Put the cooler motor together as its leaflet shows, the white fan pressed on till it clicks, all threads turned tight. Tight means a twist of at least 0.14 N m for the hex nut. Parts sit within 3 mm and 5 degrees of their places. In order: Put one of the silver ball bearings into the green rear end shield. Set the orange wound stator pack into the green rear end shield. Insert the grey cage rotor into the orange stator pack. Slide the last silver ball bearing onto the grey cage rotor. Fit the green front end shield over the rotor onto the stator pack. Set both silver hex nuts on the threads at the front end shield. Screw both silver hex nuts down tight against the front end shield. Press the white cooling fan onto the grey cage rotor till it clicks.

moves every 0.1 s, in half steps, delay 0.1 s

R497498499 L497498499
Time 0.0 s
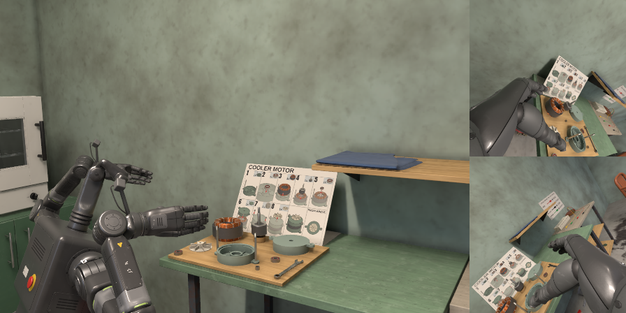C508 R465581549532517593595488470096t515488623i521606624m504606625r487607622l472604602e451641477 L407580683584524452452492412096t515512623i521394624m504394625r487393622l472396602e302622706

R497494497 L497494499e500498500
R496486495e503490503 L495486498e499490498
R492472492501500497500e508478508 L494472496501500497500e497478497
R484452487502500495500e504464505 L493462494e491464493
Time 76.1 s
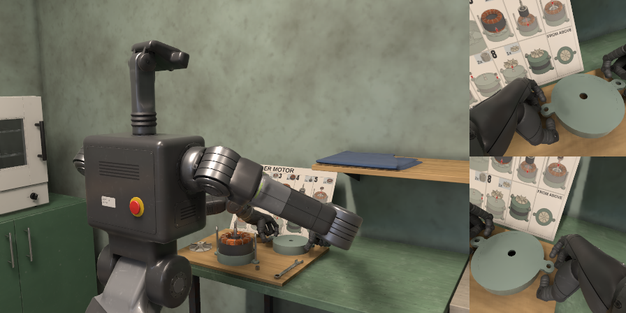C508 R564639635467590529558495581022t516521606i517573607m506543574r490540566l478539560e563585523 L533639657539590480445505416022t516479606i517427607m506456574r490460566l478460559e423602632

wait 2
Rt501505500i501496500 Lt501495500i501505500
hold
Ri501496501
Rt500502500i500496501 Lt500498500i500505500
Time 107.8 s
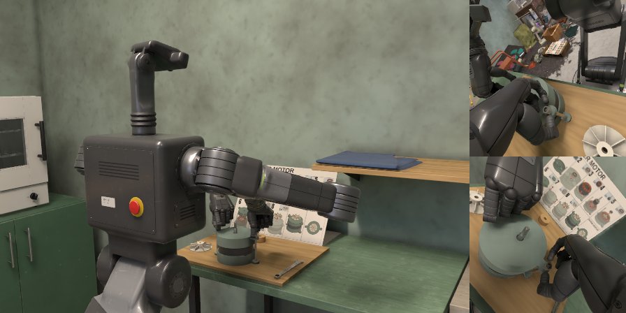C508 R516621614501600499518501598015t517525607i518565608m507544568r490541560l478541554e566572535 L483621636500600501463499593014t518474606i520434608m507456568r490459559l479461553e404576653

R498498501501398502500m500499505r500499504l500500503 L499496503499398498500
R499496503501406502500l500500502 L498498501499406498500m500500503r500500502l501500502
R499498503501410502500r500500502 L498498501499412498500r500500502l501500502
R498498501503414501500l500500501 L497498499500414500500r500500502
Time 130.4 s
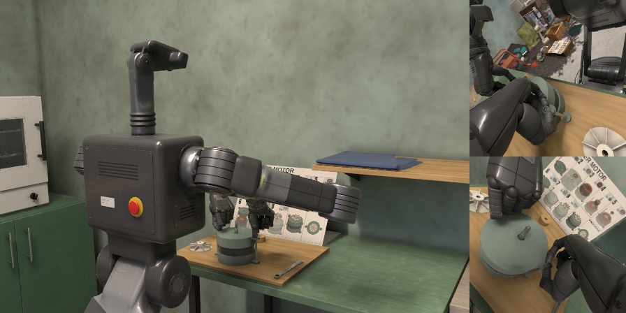C508 R517622614500600500531500595001t518534606i521557608m506545563r490543556l478542550e566572533 L484622635500600500475500597002t519466606i519443607m507455562r490458556l478458551e404577653

hold
hold
hold
hold
R500496500499532503500 L502498499500534500500
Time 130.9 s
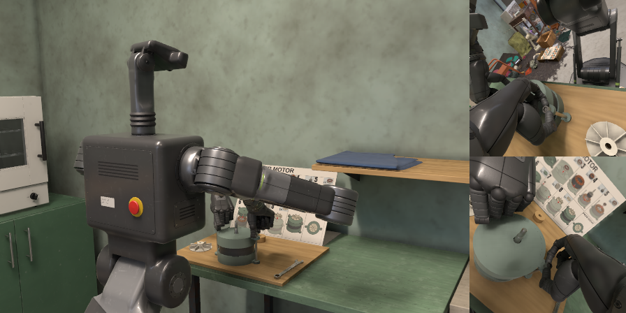C508 R517622614500600500537499593001t518534606i521556608m506545563r490543556l478542550e565574535 L484622635500600500482500598002t519466606i518443607m507455562r490458556l478458551e407576653

R499496498499564503500e473522553 L501498497500564500500
R499496498500578500500 L501498497500578500500
R499496498500568500500 L501496497501568502500e560480494
R499496498500542500500 L501496497503542501500t498491496i502510494r500499500
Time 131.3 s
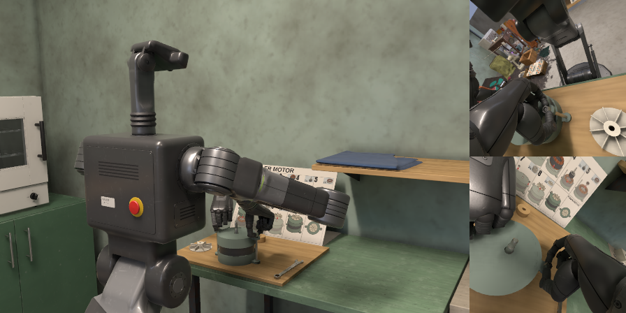C508 R517622613500600500568500573001t518534606i521556608m506545563r490543556l478542550e561578542 L484622635501600499519501598002t519466606i518443607m507455562r490458556l478458551e415575652

R497496499500520500500 L501496497503520501500
hold
L499496498500502500500
hold
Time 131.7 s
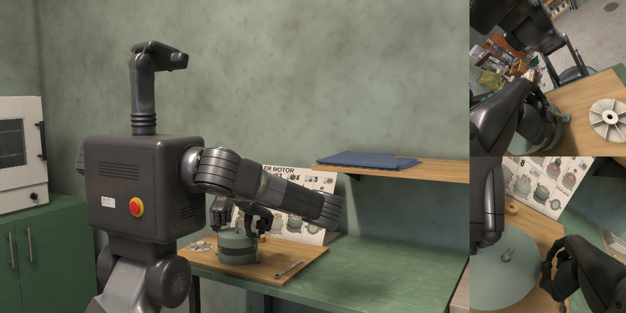C508 R517622614500600501578500563001t518534606i521556608m506545563r490543556l478542550e558581547 L484622635500600500532500595002t518466606i518443607m507455562r490457556l478458551e420573651

hold
R497496499500496500500t502505497i500495497 L501498497500496500500t499496498i501505497
R499496498500492500500t500499500i500499500 L501498497500492500500t501500500i500501500
R499496498500488500500i500501500 L501498497500490500500t500501500i500499500
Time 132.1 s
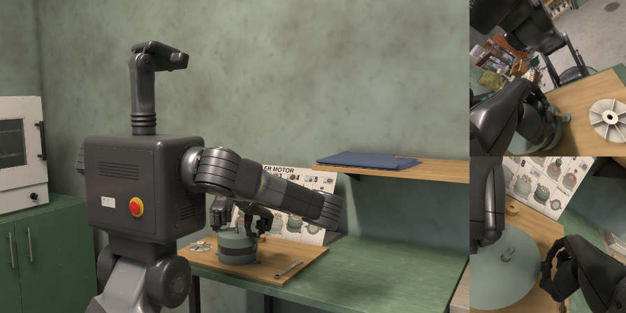C508 R517622614500600501577500564002t518534606i520557608m506545563r490543556l478542550e558580547 L484622635500600500531500595003t518466606i518443607m507455562r490457556l478458551e420573651

R500498500499482498500t500498500i500501500 L501498497502482499500t500502500i500498500
R500498500499450498500t500498499i500502499 L501498497502450499500t500502500i500497500
R502498499499412498500t500497500i500502499e545456431 L500498500500412500500t499503500
R500498500500386500500t500493501i499508499m500499504r500498504l500499503 L499498503500388500500t499506500i499494500m500501504r500502503l501502502
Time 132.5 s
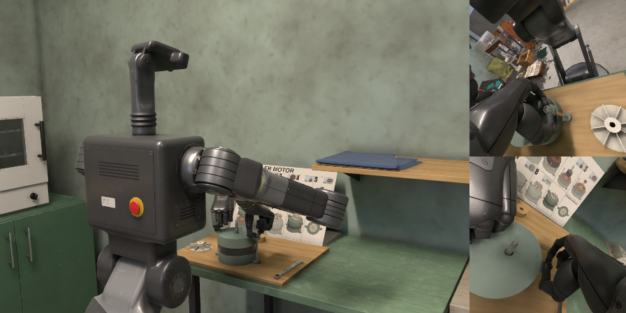C508 R517622614500600500561500579006t518531606i521559608m506545563r490543556l478542550e560579544 L484622635500600501509499600006t519469607i518440608m507455562r490457556l478458551e417574652

R499498498500382500500t500495500i498507500m500498507r500499503 L499498503500382500500m500502507r500503504l500501503e396510505
R498498501500388500500t500498500m500498507r500498507l501498506e531442441 L498498501500388500500t499502500i499496500m500501508r500502507l501502506
R498498501500396500500t500502500i498501500m500500506r500500504l500499503 L498498501499396498500t500499500m500500506l500501504
R498498501501404502500t500502500m500501504r500500504e513448490 L496500502499404498500m500500505r500500504
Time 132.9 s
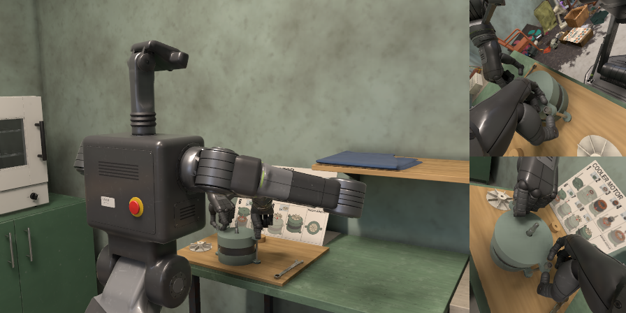C508 R517622614501600499491501600013t517526607i519566608m506543570r490541561l478540555e568568530 L484622636499600501440499580013t517474607i517435608m507457570r490460562l479460556e398576653

R498498501501410502500m500501503r500500502l500500502 L497498503499410498500r500500502l500500502
R501498502501414502500r500500502 L498498501499414498500r500500502e452510490
R498498501501412502500m500500501 L497498499500414500500
R498496501501410502500r500499501l501500502 L497498499500410500500r500500501l500500501
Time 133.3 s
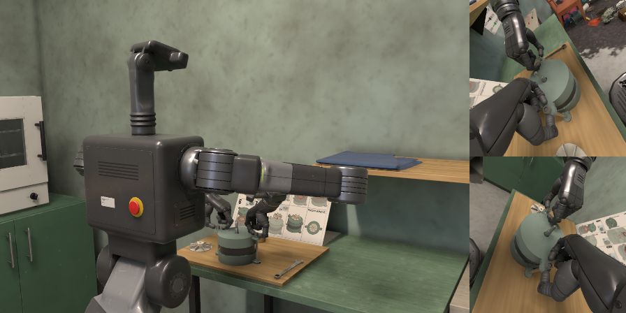C508 R517622614501600499437501578012t518528606i518566608m506544574r490541564l478540558e570560529 L484622636500600500405500532012t518473607i517434608m507457574r490460565l478460558e386577652

R496496500500406500500r500499501e482526549 L496498500500406500500
R495498498500396500500 L496498500500396500500
R494500496500388500500l500499501 L497498499500388500500i500499500
R495500498500382500500r500500501e459506593 L498498501502382499500
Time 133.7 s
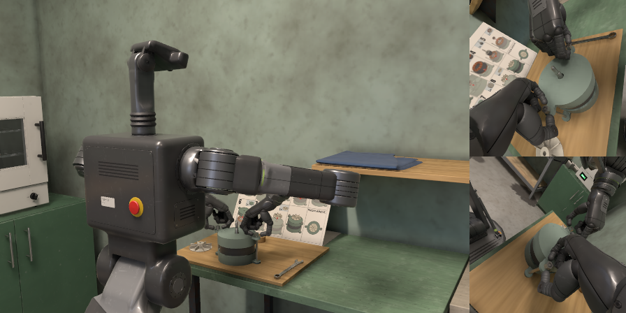C508 R516621615500600500403500525012t517528606i518566608m506544574r490540565l479540559e567564538 L483622636499600500405499470012t518472607i517434608m507457574r490460566l478460559e384581649

R497498497500390500500 L498498501502388499500l501501501
R497496497500428500500 L497496499502426499500
R498498496500468500500
hold
